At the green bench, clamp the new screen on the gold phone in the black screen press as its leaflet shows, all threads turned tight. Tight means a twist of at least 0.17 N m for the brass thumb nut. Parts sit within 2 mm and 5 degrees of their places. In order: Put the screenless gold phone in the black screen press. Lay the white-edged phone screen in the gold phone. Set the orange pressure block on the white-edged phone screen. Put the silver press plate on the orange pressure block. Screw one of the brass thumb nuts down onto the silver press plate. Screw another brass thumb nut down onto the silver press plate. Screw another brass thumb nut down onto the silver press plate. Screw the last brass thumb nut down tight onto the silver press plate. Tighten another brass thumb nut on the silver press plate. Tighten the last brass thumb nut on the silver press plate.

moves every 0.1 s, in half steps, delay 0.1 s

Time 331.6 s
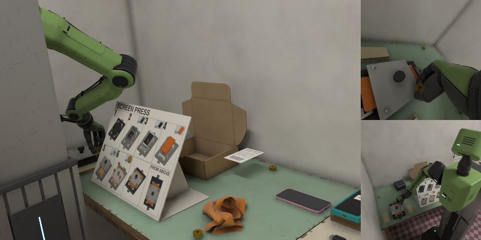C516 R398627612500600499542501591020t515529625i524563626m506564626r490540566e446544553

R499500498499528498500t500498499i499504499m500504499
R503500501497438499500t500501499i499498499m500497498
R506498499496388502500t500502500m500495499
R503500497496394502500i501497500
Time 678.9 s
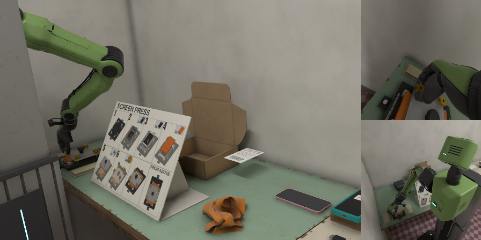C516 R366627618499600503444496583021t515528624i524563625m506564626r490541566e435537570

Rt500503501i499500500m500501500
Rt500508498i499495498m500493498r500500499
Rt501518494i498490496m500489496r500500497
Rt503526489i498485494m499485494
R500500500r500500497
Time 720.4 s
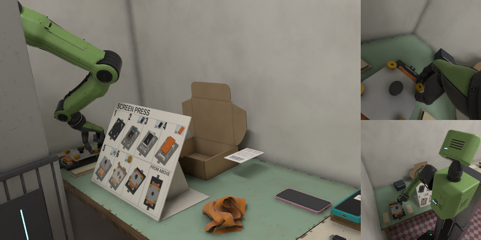C516 R398627612500600501569499572024t514528623i524568625m506565625r490543555e433540560

R499500503490446502500t501502501i499495500m500501500
Rt501503501i499495500
Rt501500500i500499500m501500500
R497500497500500500500t501510497i499494498m500493498r500500499
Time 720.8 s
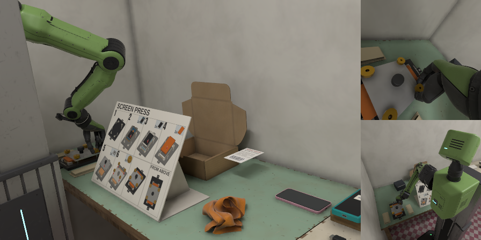C516 R398627612500600495545505589023t515528625i524566626m506566625r490540566e437530565

Rt502521493i499488496m500488496r500500497
Rt503528489i498483494m499486494
Rr500500497
Ri498482494r500500497
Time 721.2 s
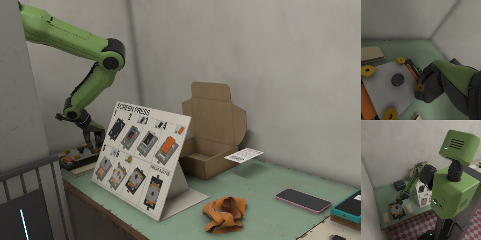C516 R398627612500600495545505589018t515531624i524566626m506562624r490540563e437531565

R497500499r500500497
R497500499501502502500r500500497
R497500499503514501500
R497500499506526499500r500501497
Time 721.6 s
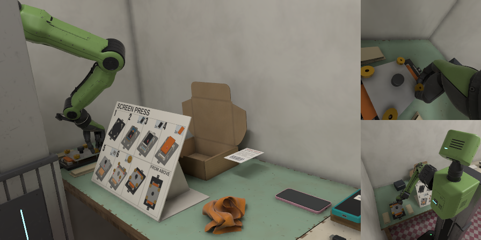C516 R398627612500600495546505588018t515531624i524566626m506562624r490540560e437531564

R496500500506534499500
R496500500508536499500
R497500499507536497500t505527489i497489496m500486494r500501499
R497500499507536497500
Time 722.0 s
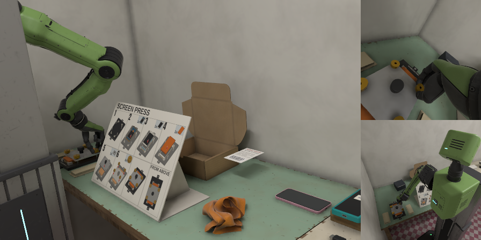C516 R398627612500600500566500575016t512532623i524561625m506563625r490541557e435537561

R497500499507536497500
R497500499507534495500t510526490m498484493r500501499
R499500498503522497500
R499500498502510499500t513526490m498482492
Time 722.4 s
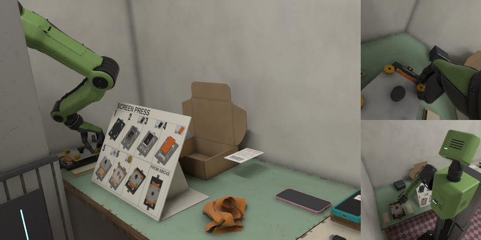C516 R397627612503600504582495558016t508533623i524561625m507565625r490543556e430544559

hold
Rt514526490i498487496m500485493
Rt510520493i498490497m500489495
R498500501t503507498i499496499m500497499
Rt499499500i499500500m500501500
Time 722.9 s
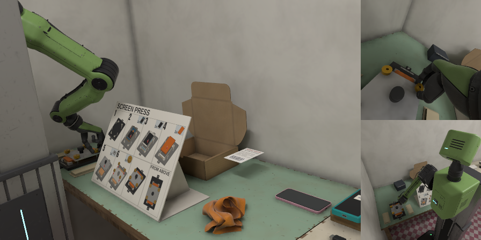C516 R398627612503600504583495556015t511533623i524563625m506562625r490543556e429545558

Rt499498500i500502500m500502500
R500500500t500497500i500503500m500503500
Rt500497500i500503500m500503500
hold
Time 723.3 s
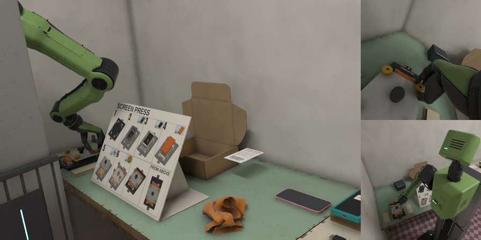C516 R398627612503600504583495556021t509530623i524566626m506565625r490543556e429545558

Rt500498500i500500499
hold
R500500500498492501500
R501500502491452504500
R502500504483410505500
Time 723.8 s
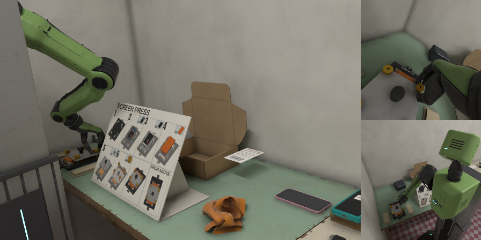C516 R398627612502600503580496560025t509528623i524567625m506567625r490543556e430545559

R502500504477384503500t502499501i500501501r500499502
R499500503477388502500t506502502i500498501m501496500r500497510
R498500501485426500500t505503501i500499500m501495500
R493500499493470503500t503505500i500499499m500495500r500499507
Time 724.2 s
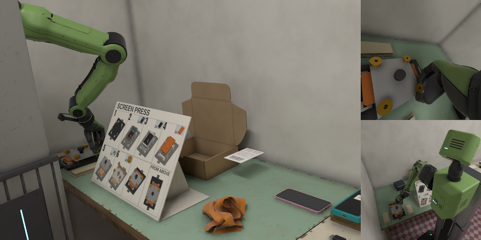C516 R399627613504599489518510598025t513527625i524570626m506565625r490540562e438526568

Rt501501500m500495500
Ri501499500m500495500
R492500497t501502500i501499500m500499500
Rt502513497i500494499m499495497r500500498
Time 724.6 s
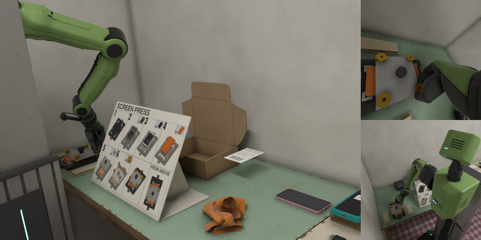C516 R399627612504599488512511599024t514528625i523571626m507561626r490540566e439522571

Rt503524492i500488497m499490494r500500497
R492500497500500500500t504530488i500484496m499486493r500500497
Rm500488494r500500497
R491500500501502502500i499483495m500489495r500500497
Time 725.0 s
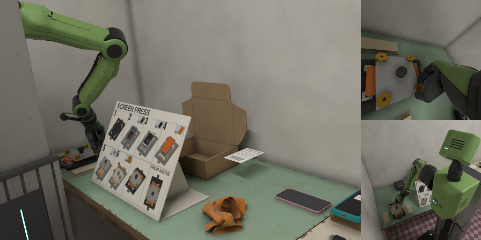C516 R399627612504599488512511599020t515531624i523572626m505558624r490540563e439522571

R491500500502514504500r500500497
R492498497504526505500r500500497
R490498498506534504500
R491500500508536503500t504528488i500487496r500501497
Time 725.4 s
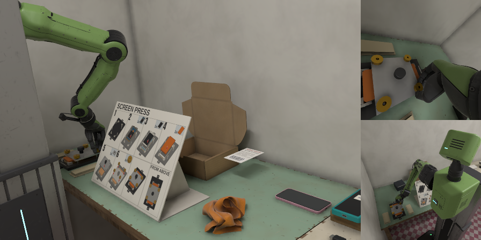C516 R399627612502599490524509597017t514532624i522568625m506558624r490540559e439524569

R489500500507536501500
R489498500509536500500
R490498502509538500500t508527489i499491498m499488495r500501499
R490500502507536501500m499486493
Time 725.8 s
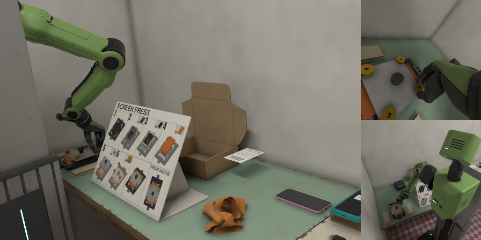C516 R399627612500600495547504588014t510533623i523564624m506560625r490541557e437530565

R492500501504524500500
R491500504503510501500t512526490m501489495r499501499
hold
hold
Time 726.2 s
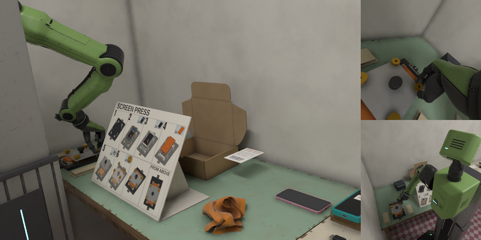C516 R399627611500600498559502581012t510534623i523565624m506558624r490543556e436535562

R493498503t509519493i499493498m499492496
R495498502t503507498i500498499m499497499
Rt499499500i500501500m500501500
Rt499498500i500502500m500502500
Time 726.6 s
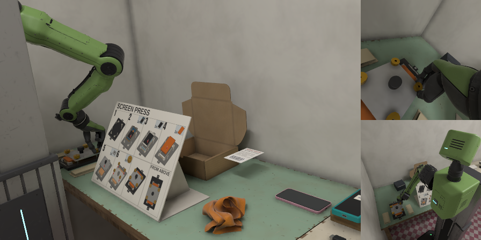C516 R399627611500600498558502581014t510534623i524566624m506558624r489543555e436534562

R496500502t500497500i500503500m500503500
R496500502t501497500i500503500m500503500
Ri500501500m500503500
Ri500498500
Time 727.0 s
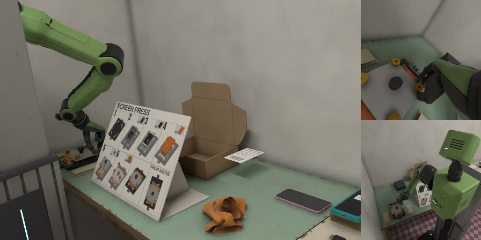C516 R399627612500600498559502581021t510530623i523569624m506562624r489543555e436534562

Ri500496500m501502500
R496500502
R495500502500502500500t505502501i500499501m501498501r501497511
Rt505503501i500498501m500497501
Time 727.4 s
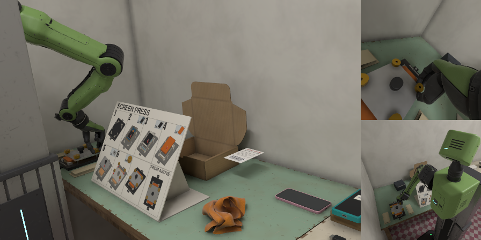C516 R398627612500600498559502581021t510529623i524566625m507565625r489543556e436535562

R498500501i500497501m500501501
Rt502498500i500495500m500501499
Rt501502500i500499500m500497499
Rt502514496i499494498m499491497r500501498
Rt503524492i498489496m499487495r500500497
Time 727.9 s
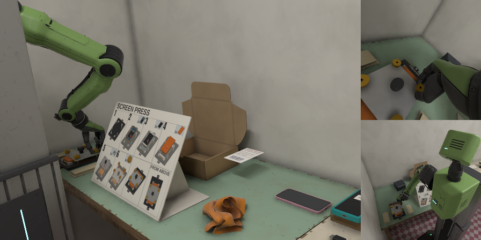C516 R398627612500600498559502580019t514530624i524564626m506564625r490540566e435536562

Rt503523492i498488496r500500497
Rr500500497
Rr500500497
R499498498500502500500r500500497
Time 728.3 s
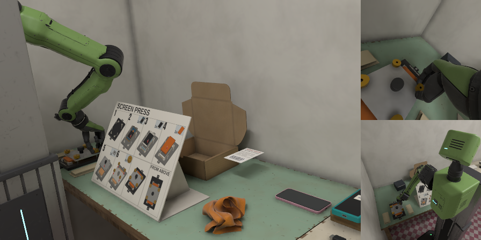C516 R398627612500600498559502580017t514531624i523563626m506563625r490540562e435536562

R499498498504514498500r500500497
R497500499505528498500
R497500499507534497500t503525491m500488495r500501497
R497500499507536497500t505528489i498488495m500486494
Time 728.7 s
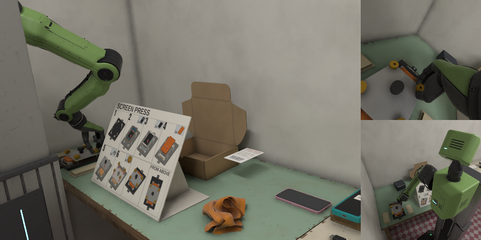C516 R398627612501600501569499572017t513531624i523562625m506564625r490540559e434539561

R499500498507536497500t506530488i498486495m499483493
R499500498507536495500t507531487m498482492r500501499
R498500501507536495500t508529487i498485494
R500500500507534495500m499481491r499502499
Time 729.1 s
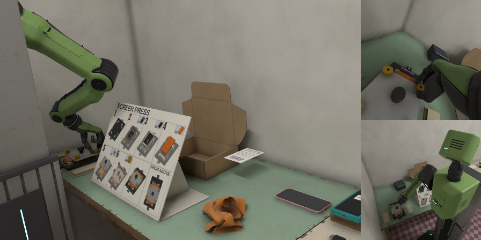C516 R397627612504600505585494553015t511533623i524563625m505565626r490542556e429546558

R500500500505522496500
Rt510527489i496483494
hold
hold
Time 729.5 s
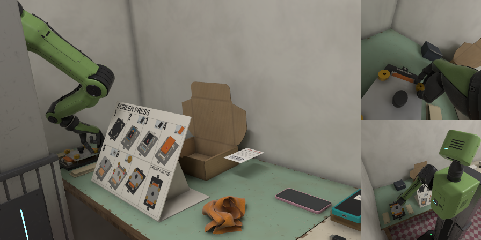C516 R397627612506600506591492541014t510535623i526563625m504564626r489543555e425550558

R503500501502502499500t509521492i496487495m501486493
Rt503507498i498496498m501495498
Rt500499500i500501500m500501500
Rt500498500i500502500m499502500
Rt500497500i500503500m499503500
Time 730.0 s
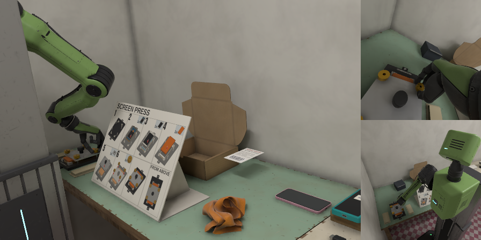C516 R397627612506600506591492540017t510534623i526565626m504566626r489543555e425550558

R503500501t500496500i500503500m500504500
Rt503493501i499503500m501503500r500498504
Rt505492502i499501500m502500500r500499505
R500500500498492501500t507492502i498500500m502499499r501499505
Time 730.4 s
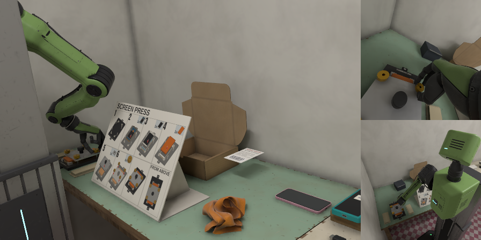C516 R398627612506600506591491540024t510530622i525568626m504569626r489542558e425550558

R502500504492452506500t507491503i499500500r501499505
R502500505483408510500t507491503r500499505
R504500505477384508500t505492502r500499504
R501500502476386506500t500502500i500495500m500496500
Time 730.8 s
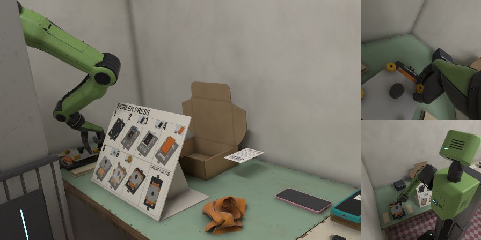C516 R398627612501600500567499574030t518523625i524568626m506568625r490541564e432542560

R498500501485424505500t497508499i500494500
Rt496509499i500494500m500496500
Rt498507499i500498499m500496500
Rt499501500m500496501
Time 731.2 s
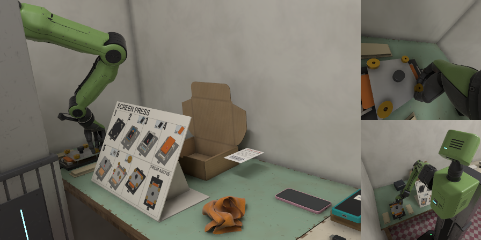C516 R399627612501600491529508595023t516528625i524567627m506564625r490541566e439526568

Rm500495500
Rt500507498i500493498m500498498
R495500498500498500500t501520494i499487497m500493496r500500498
Rt502530488i498481495m499488494r500500497
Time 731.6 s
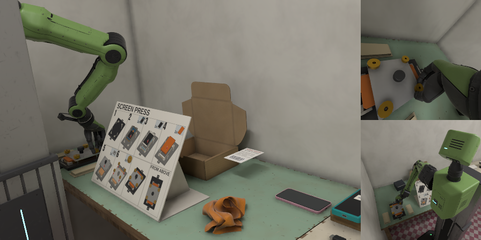C516 R399627612501600491529508595021t516529625i524568626m506561625r490541566e439526568

R495500498t503533486i498479493m499486493r500500497
Rr500500497
Rm500488495r500500497
R495500498501502502500m500490496r500500497
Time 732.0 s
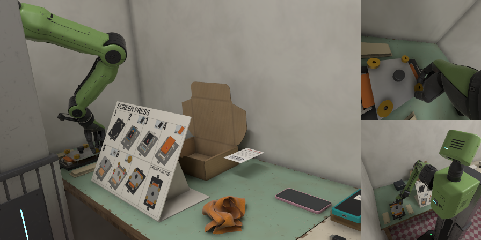C516 R399627612502600491529508595018t516530624i525568626m505558624r490541561e438526568

R495500498503514503500i497479493r500501497
R495500498505526502500
R493500499507534501500r500501498
R493500499507536501500
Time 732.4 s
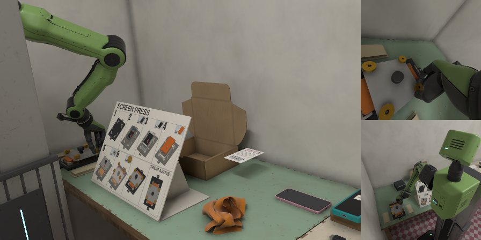C516 R399627612500600494541506591016t515531624i524566626m505558624r490542558e438528566

R494500501507536501500r500501498
R494500501508536499500
R494500501507536497500
R494500501505534498500
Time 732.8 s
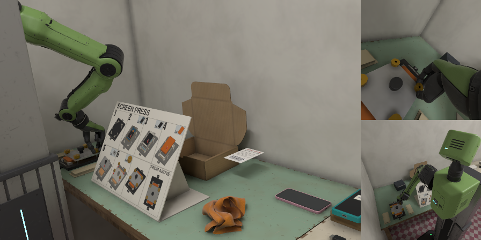C516 R399627612500600499562501578014t511533623i525563625m505560625r490543556e436535562

R494500501504522500500t510529487i496485494m501488494
R496500502503510501500
hold
Rt512528488i497484494m499486493
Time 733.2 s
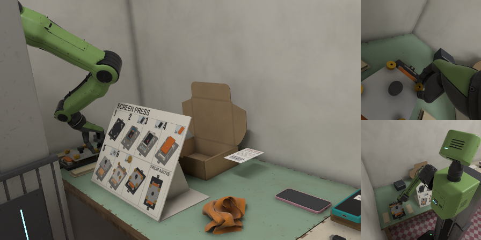C516 R399627612501600501572499570014t510534623i524564625m507561625r490543556e433540560

Rt510522492i498488496m499490495
Rt503508498i499496499m500496499
R496498502t500499500i500501500m501501500
Rt500498500i500502500m501502500
R498500501t500497500i500503500m500503500
Rt500497500i500504500m500503500
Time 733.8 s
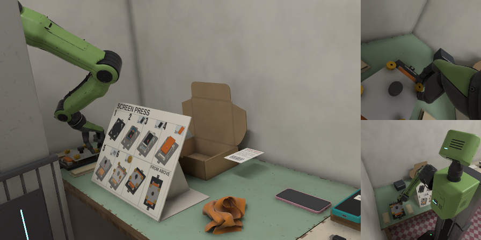C516 R398627612501600501572499570020t509530623i524566625m507564625r490543556e433540560

Rt501497500i500503500m500503500
Ri500499500
Rt501498500r500499502
Rt503499501i500499500m500501500r500499505
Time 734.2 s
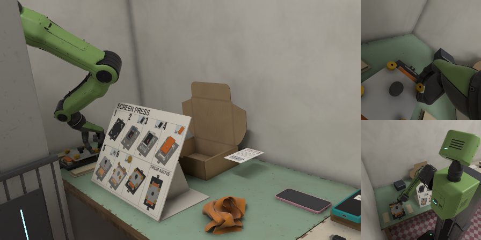C516 R398627612501600501572499570025t510527623i524568625m507567625r490543556e433540560

Rt504499501r500499505
R499500498r500499506
R501500497t502499500r500499505
Rt502499500
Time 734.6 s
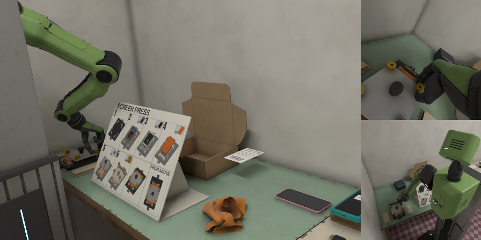C516 R398627612501600501572499569026t514527624i524567625m507567625r490541563e433540560

hold
hold
R497498503492462501500t501498500i500501500m499501500
R496498506486430504500t501503500i500496500m499496500r500500501
R497500503488444503500t500504500i500495500
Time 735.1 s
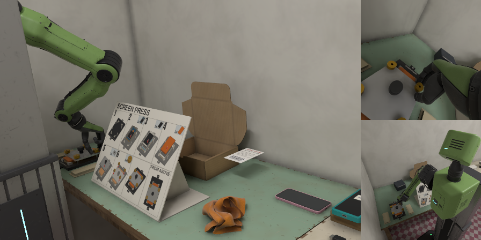C516 R398627612500600500566500575027t515526624i524568625m507568625r490540565e434538561

R498500501496478502500i500495500m500495500
Rt499503500i499500500m501500500
Rt500504499i499497499m500498499
Rt502516495i498491497m500492496r500500498
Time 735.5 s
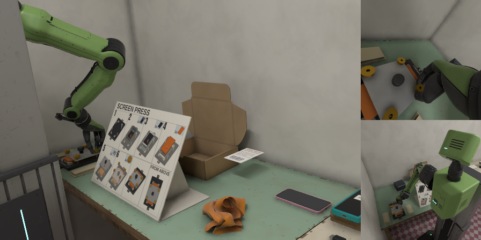C516 R398627612500600495545505589021t515529624i524564626m506565626r490540566e437530565

Rt503526490i498485495m499485494r500500497
Rt503529488i498484494m499484493r500500497
R499500498500500500500t502521492i499489496m499488495r500500497
Rt501519494i498491498m500489496r500500497
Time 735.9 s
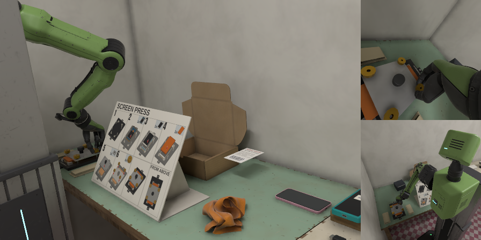C516 R398627612499600495545505589016t516532623i524562625m506564625r490541563e437531564

R499500498500502500500r500500497
R501500497502514499500t501520493i498491497m500488495r500500497
R503500497506528499500t502523491i498488496m500486494r500501497
R503500497506534499500t503526489i498487495m499485493r500501497
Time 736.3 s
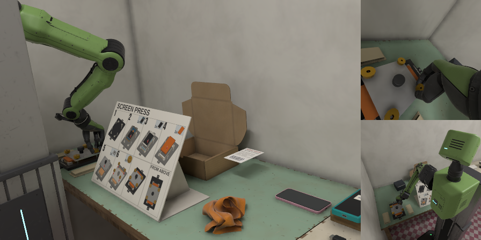C516 R398627612500600495548504588017t515532624i524562625m506564625r490541559e437532564

R504500494507536497500t503528488i498487495m499484493
R504500494507538497500r500501499
R506500493507538495500
R505500491507538495500t506526489m500483492r500501499
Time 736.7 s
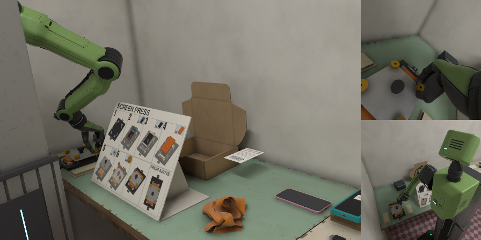C516 R397627612500600501568500573015t513533623i525561625m506564625r490542557e434539561

R505500491505536496500
R505500491503524497500
R504500494501510497500t508525489i496485494
hold
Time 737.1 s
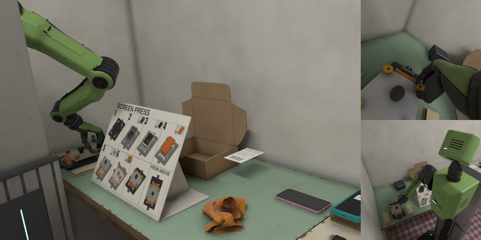C516 R398627612503600504582496556015t512533623i525562625m507564625r490543556e430545558

hold
R503500497t504513496i498492498m499491497
R502500499t499500500i501500500m500499500
Rt500499500i500502500m500502500
Rt501498500i500503500m500503500
